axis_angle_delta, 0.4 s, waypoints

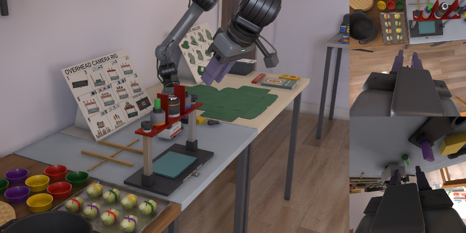R 320 -285 832, -11 66 -74, -99 -17 0, 42. L 376 422 1196, 33 -46 -83, -81 -58 0, 25. Base. Camera 638 1401 1480, -16 -92 -35, -98 17 0

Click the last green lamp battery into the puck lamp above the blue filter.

right position: 0.1 -0.1 -3.2
left position: 0.0 0.0 0.0
base: 0.0 0.0 0.0
